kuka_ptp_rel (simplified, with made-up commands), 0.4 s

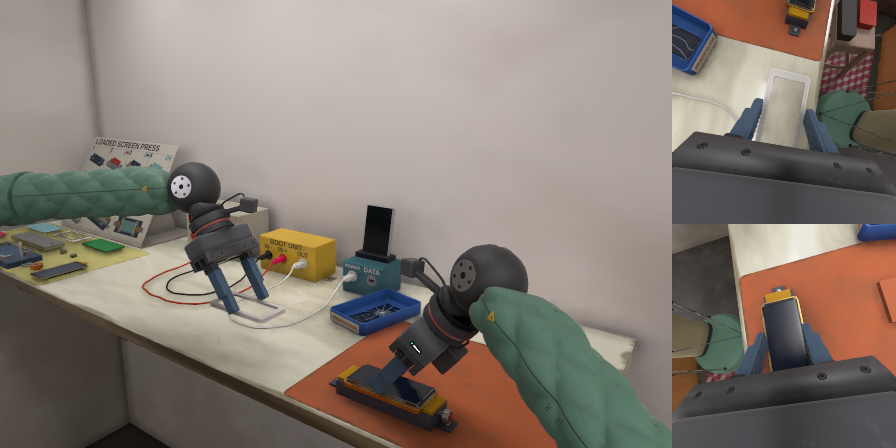R joints 74 29 -64 110 -76 80 -34, 653 87 906, -23 57 -79, 93 37 -1, 48. L joints -28 95 40 133 -65 65 -25, 550 342 950, 20 -52 -83, -93 -37 0, 58. Torso joints 467. Camera 234 -439 1297, 51 82 -25, 85 -53 0

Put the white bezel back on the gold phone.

R: PTP_REL {A1 0.02, A2 -0.06, A3 -0.04, A4 -0.03, A5 -0.08, A6 -0.02, A7 -0.05}
R: GRIP(63.5)
L: GRIP(48.0)
